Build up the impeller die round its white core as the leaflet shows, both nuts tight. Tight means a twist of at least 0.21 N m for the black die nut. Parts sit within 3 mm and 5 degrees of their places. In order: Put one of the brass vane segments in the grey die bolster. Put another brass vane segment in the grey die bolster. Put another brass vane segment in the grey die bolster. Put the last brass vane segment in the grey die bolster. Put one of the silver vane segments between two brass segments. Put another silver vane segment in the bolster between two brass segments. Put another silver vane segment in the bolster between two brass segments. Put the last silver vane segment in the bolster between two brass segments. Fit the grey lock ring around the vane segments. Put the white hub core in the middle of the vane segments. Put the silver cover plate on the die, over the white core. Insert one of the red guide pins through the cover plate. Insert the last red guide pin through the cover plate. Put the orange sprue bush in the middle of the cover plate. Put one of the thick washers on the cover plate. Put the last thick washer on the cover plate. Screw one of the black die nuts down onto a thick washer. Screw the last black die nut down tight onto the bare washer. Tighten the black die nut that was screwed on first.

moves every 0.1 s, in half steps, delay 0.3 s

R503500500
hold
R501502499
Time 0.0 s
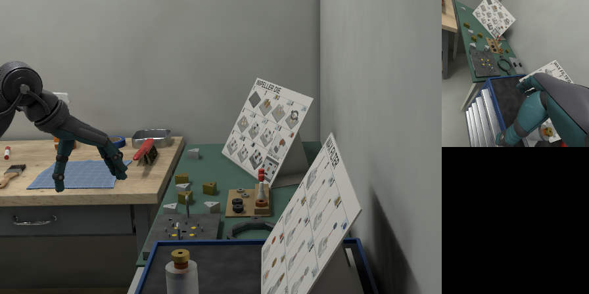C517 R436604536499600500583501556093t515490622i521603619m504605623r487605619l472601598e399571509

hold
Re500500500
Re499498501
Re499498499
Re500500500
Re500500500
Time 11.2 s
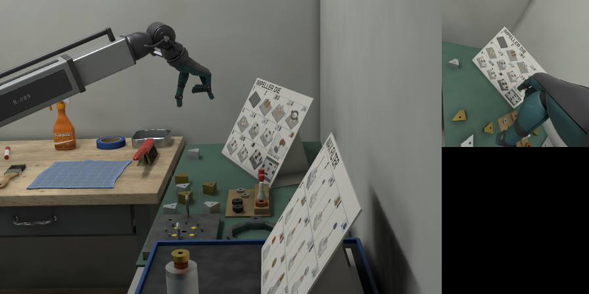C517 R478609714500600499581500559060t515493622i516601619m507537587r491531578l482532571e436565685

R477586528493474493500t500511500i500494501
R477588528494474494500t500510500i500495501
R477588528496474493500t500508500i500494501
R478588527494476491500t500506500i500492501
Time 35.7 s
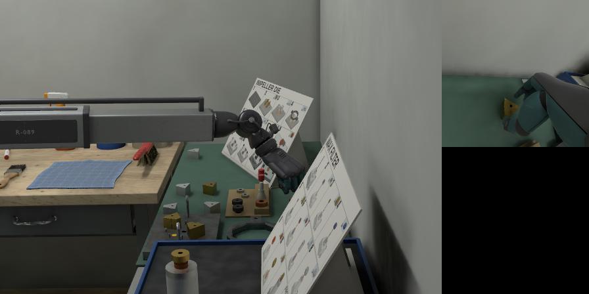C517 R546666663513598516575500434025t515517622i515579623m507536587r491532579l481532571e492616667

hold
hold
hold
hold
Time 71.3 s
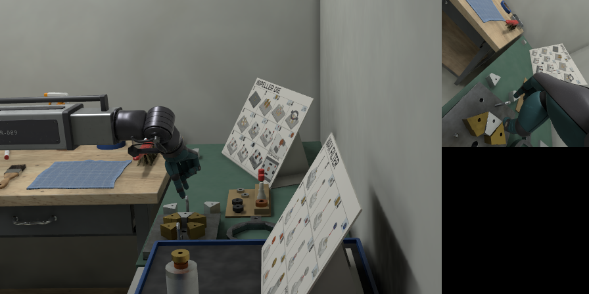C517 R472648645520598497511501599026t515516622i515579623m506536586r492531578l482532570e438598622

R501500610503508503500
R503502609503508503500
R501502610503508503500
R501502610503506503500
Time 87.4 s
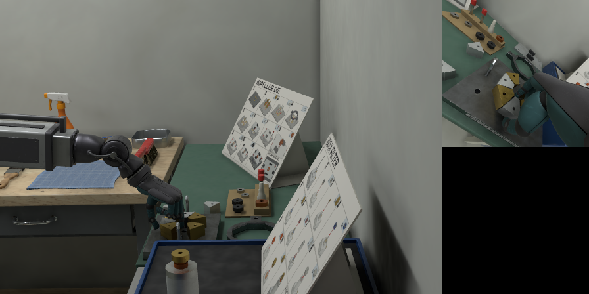C517 R462665621500600500600500494026t515516622i515579623m507535583r492530573l482531564e410612619

Rm500501502l500501502
Rr500500502l500501502
Rl500501502
hold
Rl500500503
Rl500500501
Rl500500501
Rl500500501
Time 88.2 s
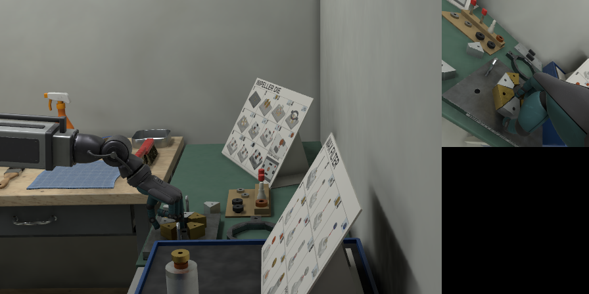C517 R462665621500600500600500494027t515516622i515579623m506536586r491531578l482532570e410612619

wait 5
R499488501
R497470503
R504458513499504499500
R514458526497510500500
R529460547493518501500
R543462570490526501500
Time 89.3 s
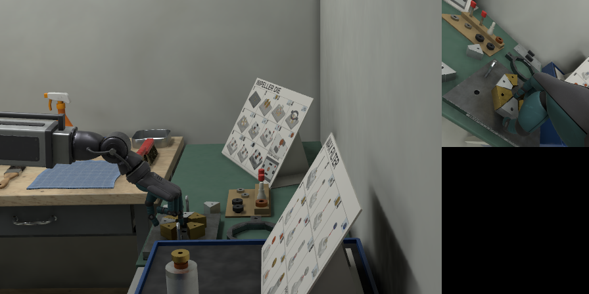C517 R462661622500600500600500493027t515516622i515579623m506536586r491531578l482532570e410608621

R551472584489532503500
R554482590489534503500
R555502588489534505500
R554522587489534505500
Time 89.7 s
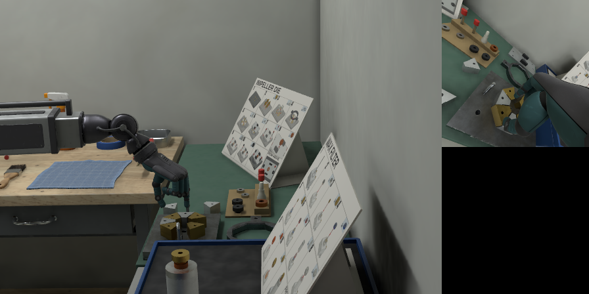C517 R469652633499600494597500477027t515516622i515579623m506536586r491531578l482532570e419601638

R551540581490532504500
R546548573491528506500
R536544557493522504500
R525536540497514503500
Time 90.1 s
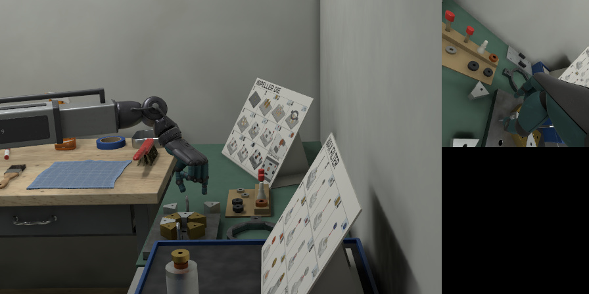C517 R479653649494599487590500455027t515516622i515579623m506536586r491531578l482532570e432602657

R512520521499508501500
R504508507
hold
R501500499
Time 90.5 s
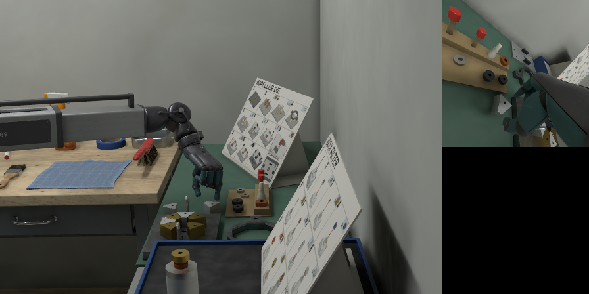C517 R486662662488598483581500441027t515516622i515579623m506536586r491531578l482532570e445610674

hold
hold
hold
hold
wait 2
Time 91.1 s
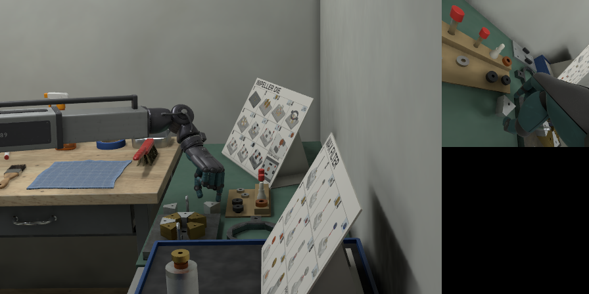C517 R487663663488598483580500440027t515516622i515579623m506536586r491531578l482532570e446611676

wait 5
R501516499
R503530497501502501500
R503534497
R501530499
R500518500
hold
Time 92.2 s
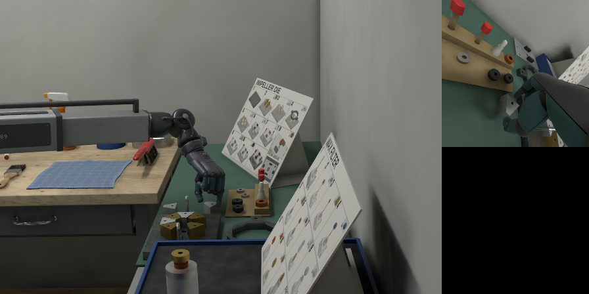C517 R487668662487598484579500439027t515516622i515579623m506536586r491531578l482532570e447616675

hold
hold
hold
hold
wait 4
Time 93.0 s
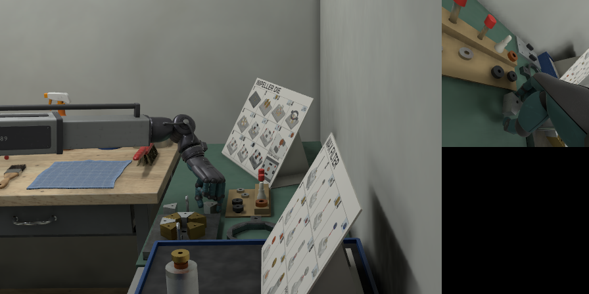C517 R487670662487598484579500439027t515516622i515579623m506536586r491531578l482532570e447617675

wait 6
Rt500502500i500501500
Rt500504500i500499500
Ri500499500
hold
hold
Ri500499500
Rt500503500
hold
Rt500504500
Rt500504500
Rt500504500i500504500
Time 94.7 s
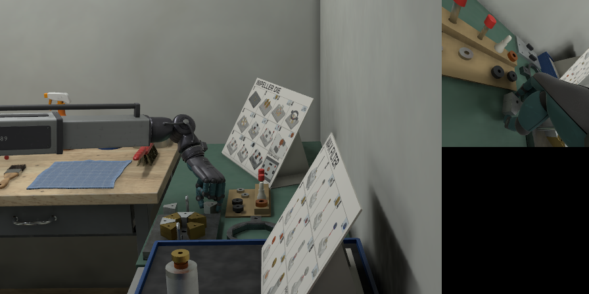C517 R487670662487598484579500439020t515522622i515578623m506536586r491531578l482532570e447617675

Rt500505500
Rt500505500i500504500
Rt500505500i500504500
Rt500505500
Rt500505500
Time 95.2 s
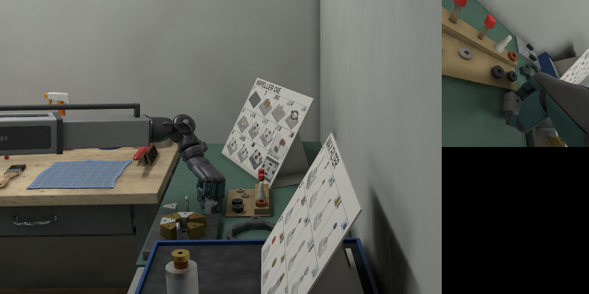C517 R487670662487598484579500439017t515527622i515581623m506537586r491531578l482532570e447617675

Rt500505500
Rt500505499
Rt500505498i500494501
Rt501511495i500486500m500498496r500499496l501499497
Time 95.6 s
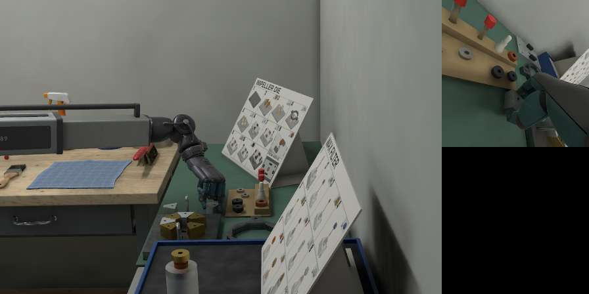C517 R487670662487598484579500439013t515533623i515585623m506537586r491531578l482532570e447617675

Rt502517492i501479499l502499496
Rt502518492m500498496r500499496
R501494499t503520492m500498496r500499496l502500496
R500478497500502500500m500498496r500499496l501499496
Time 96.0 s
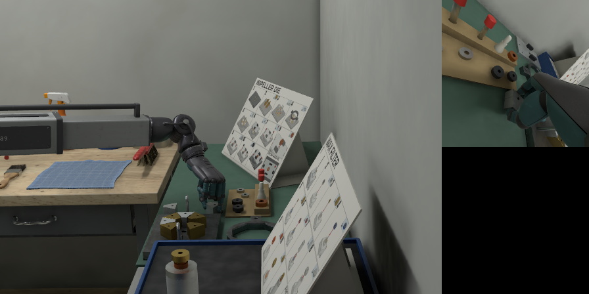C517 R487670662487598484579500439009t515533622i515580623m506535584r491531576l482532567e447617675

R497458489500506500500m500499496r500499496l501499496
R492440472500514500500m501499496r500499496l501499496
R489428457500522500500m501499496r500499496l501500497
R485424447499528501500t502520492m500499496r500499496l500500497
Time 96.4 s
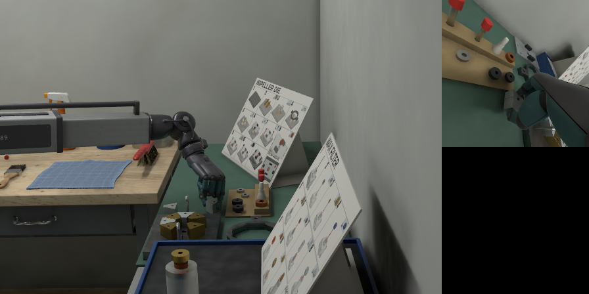C517 R487666661487598484578500437008t515533622i515580623m506533579r492529572l483531562e447613674

R482424439499532501500m500499496r500499496
R481432429499538501500
R477450419499544501500m500500497r500500497l500501499
R474476411499548501500
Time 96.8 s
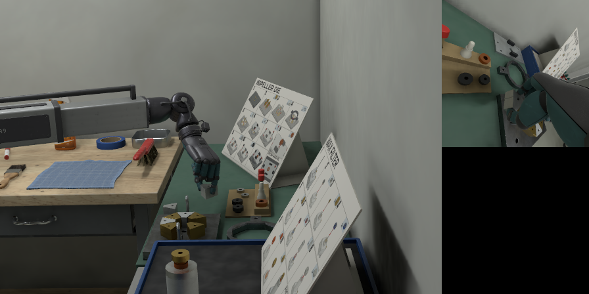C517 R483649650484598487564500423007t515534622i515580623m507532574r492528567l483530558e448599668

R473500406499550501500
R474522408499550501500m500501499r500501498
R476538412499546501500
R479548418499544501500
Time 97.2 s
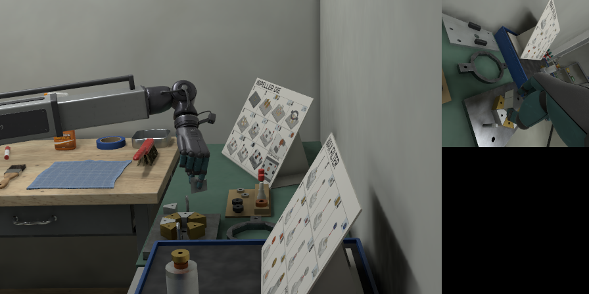C517 R478643634481598493538500408007t515534622i515580623m507532571r492528565l483531557e450594658

R481550432499538501500
R485538450499526501500
R492526469500516500500
R497512486
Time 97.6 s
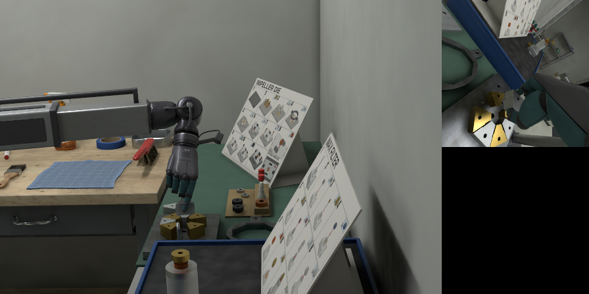C517 R472653615479598500502500400008t515534622i515580623m507533570r492529565l483531556e454602639

hold
R500500503499500501500
hold
hold
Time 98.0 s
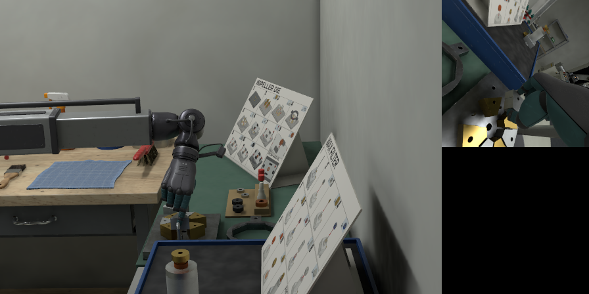C517 R471656610479598502494501400008t515534622i515580623m507533570r492529565l483531556e455605635

hold
R501500504500502500500
R503502509500506500500
R503502511501506501500
R501502510503504500500
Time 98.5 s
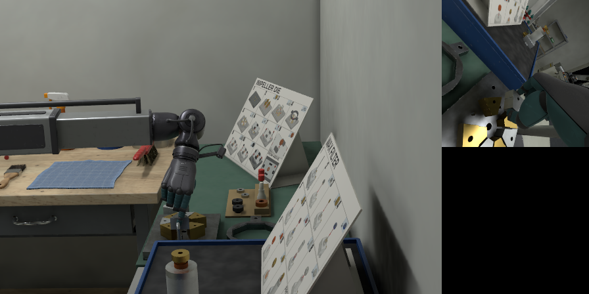C517 R471656611479598501494500400008t515534622i515580623m507533570r492529565l483531556e455605635

R503506506
R501508501
R501508501
R500508500
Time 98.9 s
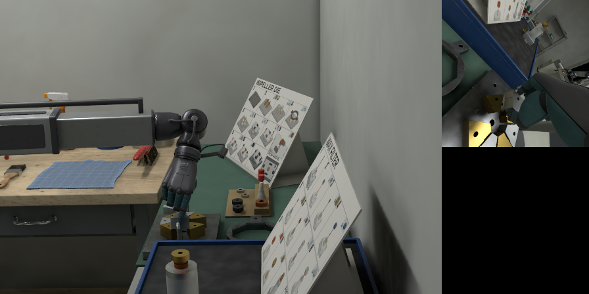C517 R471657613479598503490501400008t515534622i515580623m507533570r492529565l483531556e457606636

R500508500
R501508501
R501508504
R501508504
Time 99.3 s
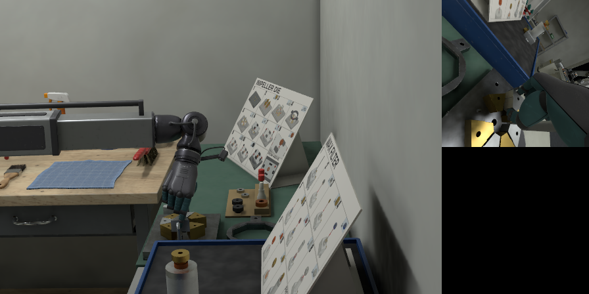C517 R471659613479598503490501400008t515534622i515580623m507533570r492529565l483531556e456607636

R501508504
R501510504
R501512504
R501512501
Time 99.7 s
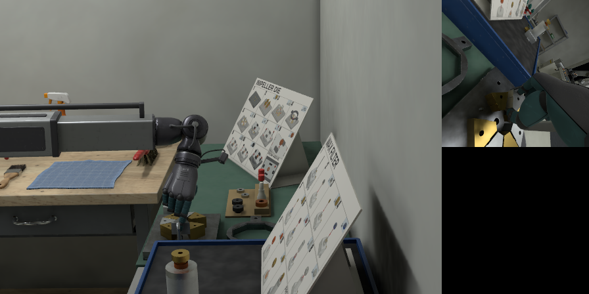C517 R471661613479598503490501400008t515534622i515580623m507533570r492529565l483531556e457609637

R500510500
R500510500t503519493r500500498
R501512501
R501510501
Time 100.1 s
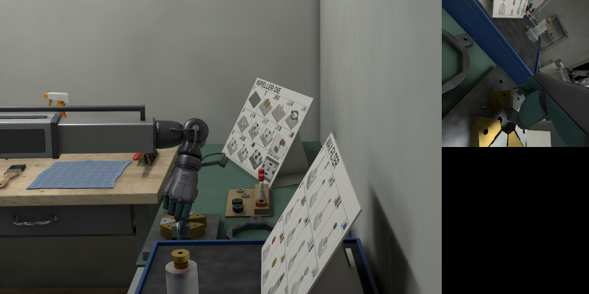C517 R471663614479598503490501400007t515534622i515580623m507533570r492529565l483531556e457611637

hold
hold
R501500501
hold
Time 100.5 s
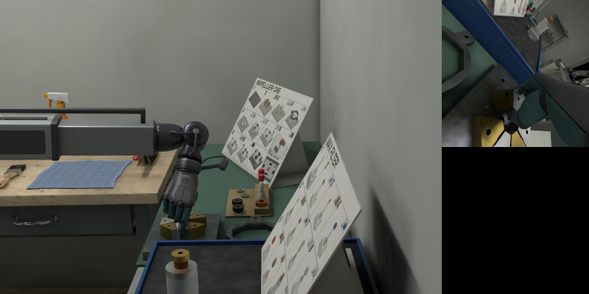C517 R471665614479598503490501400007t515534622i515580623m507533570r492529564l483531556e457613637

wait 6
Rt501514495i501486500
Rt500506498i500495500r500500499
Rt500499500i500499500r500500499
Ri501500500r499500500
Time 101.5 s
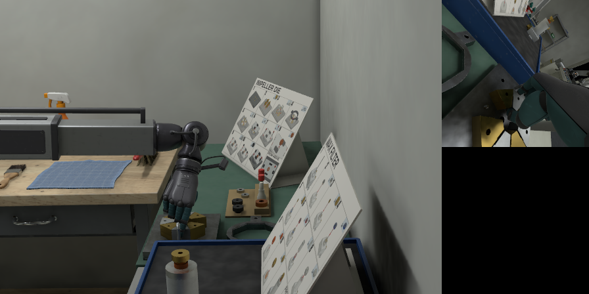C517 R471665614479598503490501400007t515534622i515580623m507533570r492529564l483531556e457613637

Ri500501500r499500500
Rt500499500r500500499
Rt500498500i500502500r500500499
Rt500493500i500504500m500500504r500500503l500500503
Rt500490500i500505500m500501510r500499505l500500505
Rt500488500m500502511r500501508l500500509
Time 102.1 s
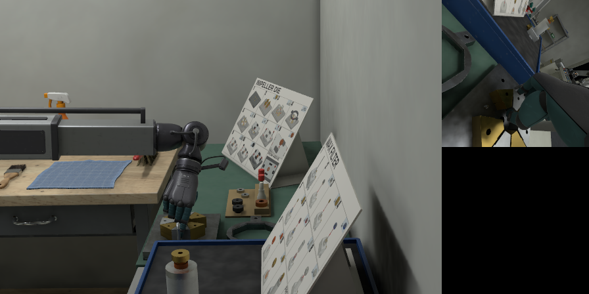C517 R471665614479598503490501400012t515531622i515584623m507533570r492529564l483531556e457613637

R501498499t500491500i500501500m499503510l500501509
R500488492i500498500m499502507r500501504
R499474487i500497501m500502504r500501503
R497462497499494499500i500497501m500501502r499501503l500501502
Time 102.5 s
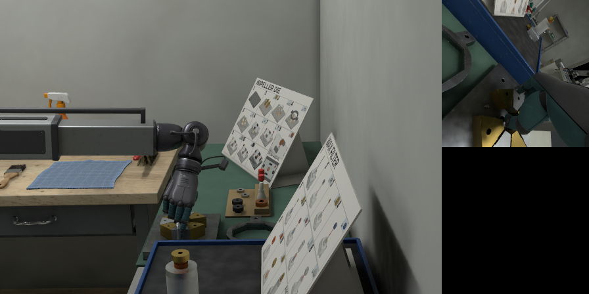C517 R471665614479598503490501400027t515519622i515588622m507534582r492529573l482531565e457613637

R496454515499484499500i500497501l500501502
R491446539499464496500i500497500m500500501r499501502l500501502
R486442558499448493500i500497500r500501501
R483446569500440492500i500497500l500500501
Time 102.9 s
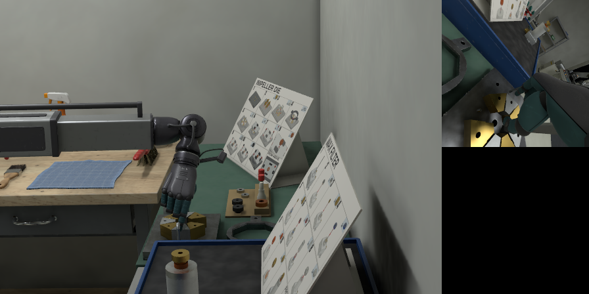C517 R471657614480598502496501400029t515517622i515585623m506536586r491530577l482532568e454606638

R482458570503436492500
R482472570503434492500i500498500l500500501
R482486570504436493500i500498500
R483500572506436492500
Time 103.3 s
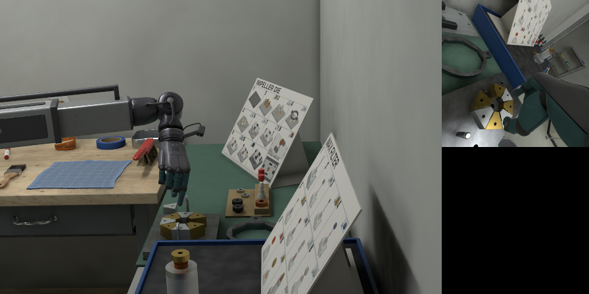C517 R467646627486599495539501408027t515517622i515581623m506536587r491531578l482533569e436596648

R485516571507434493500
R483536569509436494500
R483550569509436494500
R485560565510438496500
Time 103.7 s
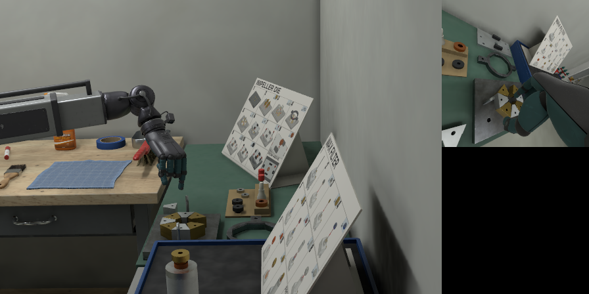C517 R464645640494600493574500433026t515517622i515579623m506536587r491531578l482533570e423595653

R486566561509442497500
R489558547509456497500
R494542531507470499500
R498524516506484500500
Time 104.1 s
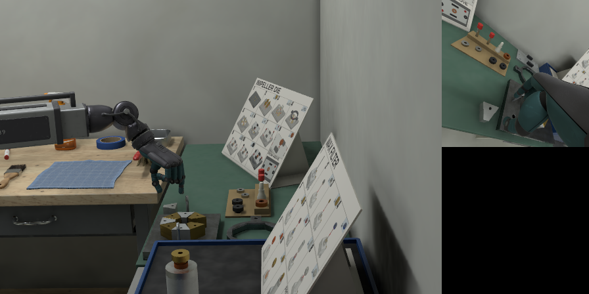C517 R460657657500600497598500480026t515517622i515579623m506536587r491531578l482533570e410606653

hold
hold
hold
R503502500500500500500
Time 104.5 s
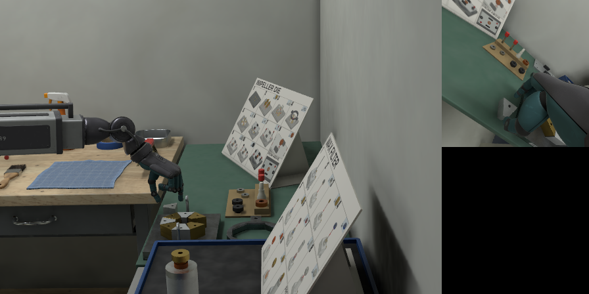C517 R459663661501600500600499494026t515517622i515579623m506536587r491531578l482533570e408610652

R501504501
R500516500
R500530497499500501500
R500536497
R501532499
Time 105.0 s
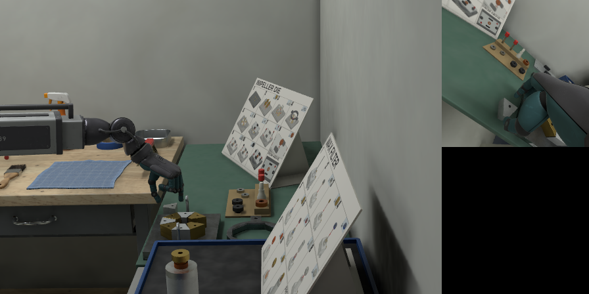C517 R459664661501600500600499494026t515517622i515579623m506536587r491531578l482533570e408612651

R501520499
hold
R501502501
hold
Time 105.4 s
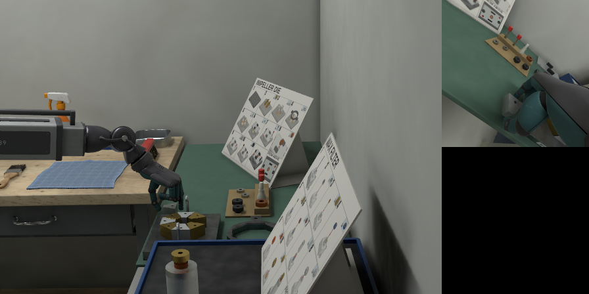C517 R459671661500600499600500494026t515517622i515579623m506536587r491531578l482533570e408617651

Rt500499500i499498500
Rt500503500i499495500
Ri500495500
Ri500495500
Rt500502500i500494500
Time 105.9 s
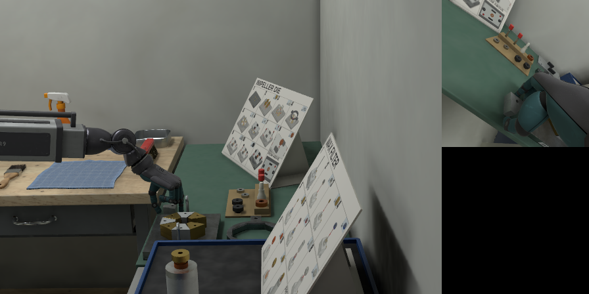C517 R459671661500600499600500494025t515517622i515578623m506536587r491531578l482533570e408617651

Rt500504500i500495500
Rt500504500i500494500
Rt500505500i500498500
Rt501507498i501491499m500500499r500500499
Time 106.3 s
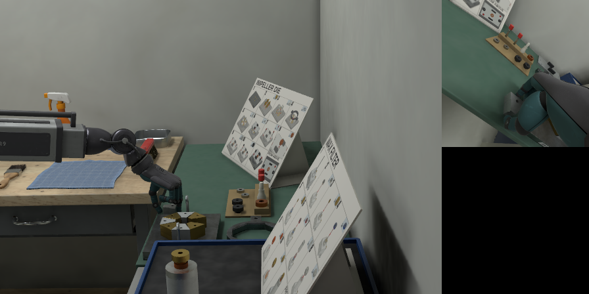C517 R459671661500600499600500494019t515520622i515571623m506536587r491531578l482533570e408617651

Rt501514496i502484497m500499496r500499496l501499497
R501498499t502520494i503478495m500498496l502499496
R503482497t502521493m500498496r500499496
R504462493t502523493i503480495m500498496r500499496l502500496
R512440480t502522493m500498496r500499496l501499496
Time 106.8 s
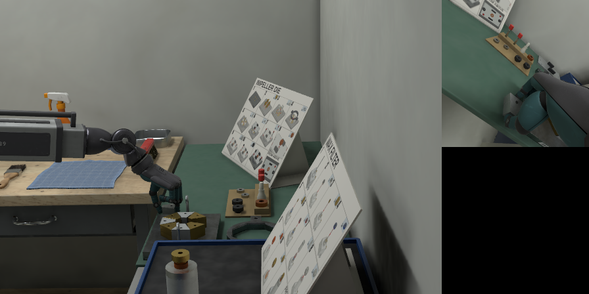C517 R459671661500600499600500494015t515522622i515568623m506535584r491531576l482532568e408617651

R520424466m500499496r500499496l501499496
R527414457m500499496r500499496l501499496
R532414450t502521494m500499496r500499496l501500496
R539428437m500499496r500499496
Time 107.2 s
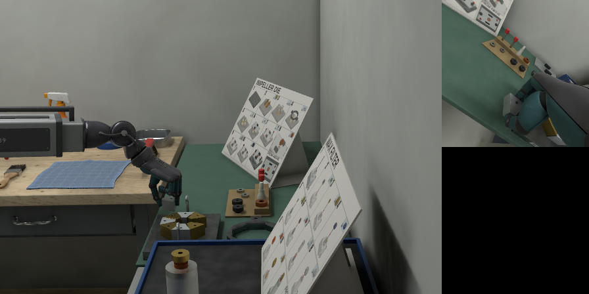C517 R461661658500600500600500494013t515522622i515567623m507533580r492530572l483531563e410607648

R545450423m500499496r500499496l500500498
R549486416
R551518414500502500500m500500497r500500497
R548544420
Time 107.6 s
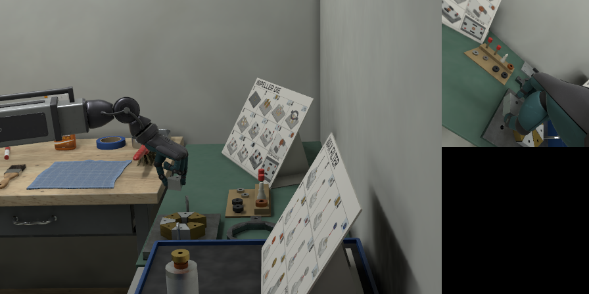C517 R468644645500600500600500494013t515522622i515567623m507532575r492528568l484531558e418594637

R542556428
R532550447m500501498r500501497l500501500
R522536465
R512522483
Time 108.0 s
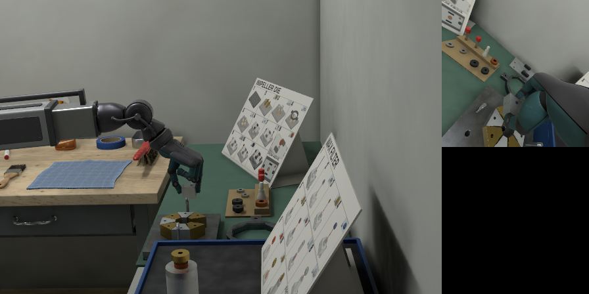C517 R478649627499600500600501494013t515522622i515567623m507532572r492528566l483530557e427600622

R503508494500500500500
hold
hold
hold
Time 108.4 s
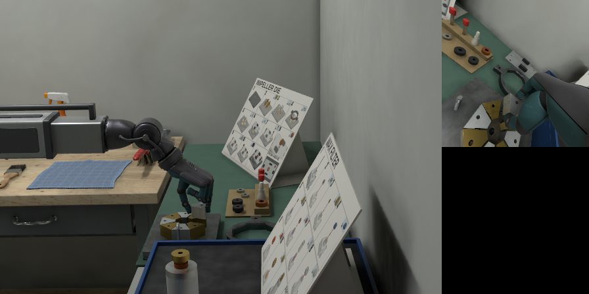C517 R482656620500600500600500494013t515522622i515567623m507533570r492529564l483531556e430605618

R503502503497502500500
R504506504496502501500
R504506504494502503500
R506506503494504503500
